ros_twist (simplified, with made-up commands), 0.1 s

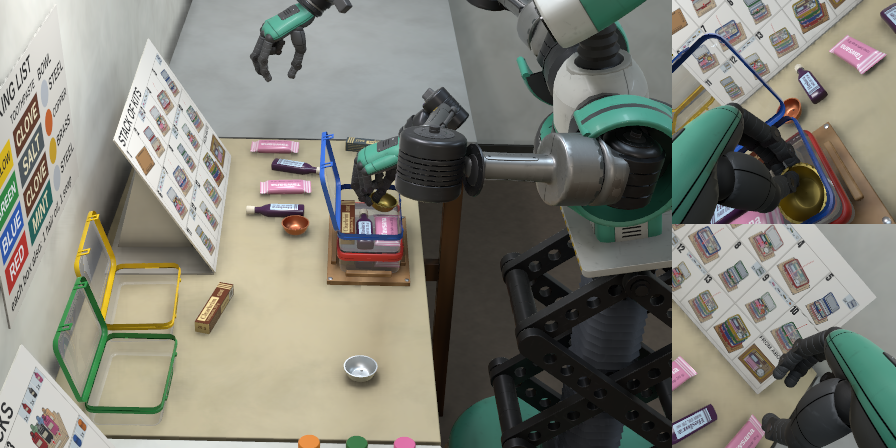R 595 -345 202, 8 3 -100, 94 33 8, 34, tips 15 23 124, 24 72 125, 7 72 125, -10 40 66, -21 39 59. L 415 -75 84, 7 -2 -100, -100 4 -7, 0, tips 15 -41 123, 23 -54 125, 6 -51 126, -10 -43 56, -22 -41 51. Base. Camera 488 1582 1075, 0 -84 -54, -100 0 1

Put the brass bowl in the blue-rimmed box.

right_twist: {linear: {x: 0.000, y: 0.000, z: 0.000}, angular: {x: 0.00, y: 0.00, z: 0.00}}
right_gripper: {position: 0.034}
right_thumb: {thumb_x: 0.000, thumb_y: 0.000, thumb_z: 0.000}
right_index: {index_x: 0.000, index_y: 0.000, index_z: 0.000}
right_middle: {middle_x: 0.000, middle_y: 0.000, middle_z: 0.000}
right_ring: {ring_x: 0.000, ring_y: 0.000, ring_z: 0.000}
right_little: {little_x: 0.000, little_y: 0.000, little_z: 0.000}
left_twist: {linear: {x: -0.006, y: -0.002, z: -0.005}, angular: {x: 0.00, y: 0.00, z: 0.00}}
left_gripper: {position: 0.000}
left_thumb: {thumb_x: 0.000, thumb_y: 0.048, thumb_z: 0.014}
left_index: {index_x: 0.006, index_y: -0.028, index_z: 0.006}
left_middle: {middle_x: 0.000, middle_y: -0.023, middle_z: 0.007}
left_ring: {ring_x: 0.000, ring_y: 0.000, ring_z: 0.000}
left_little: {little_x: 0.000, little_y: 0.000, little_z: 0.000}
cmd_vel: {linear: {x: 0.000, y: 0.000}, angular: {z: 0.00}}
